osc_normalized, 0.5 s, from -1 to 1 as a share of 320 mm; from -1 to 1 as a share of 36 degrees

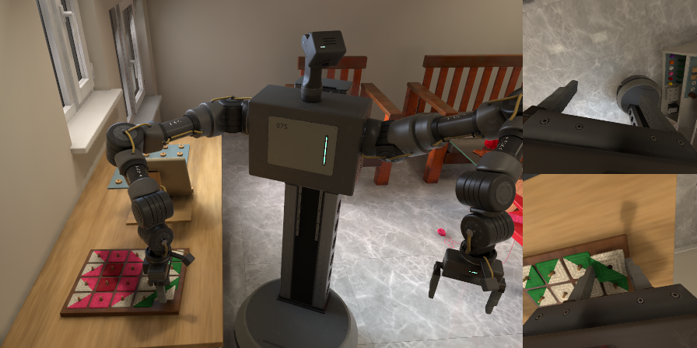R 543 -265 61, 0 0 -100, 92 40 0, 55. L 446 481 230, 0 0 -100, 0 -100 0, 110. Base. Camera 1224 287 947, -80 -31 -51, -36 93 1

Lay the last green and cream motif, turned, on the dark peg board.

[-0.001, -0.002, -0.044, 0.000, 0.000, 0.000, 0.27, 0.000, 0.000, 0.000, 0.000, 0.000, 0.000, -1.00, 0.000, 0.000, 0.000]
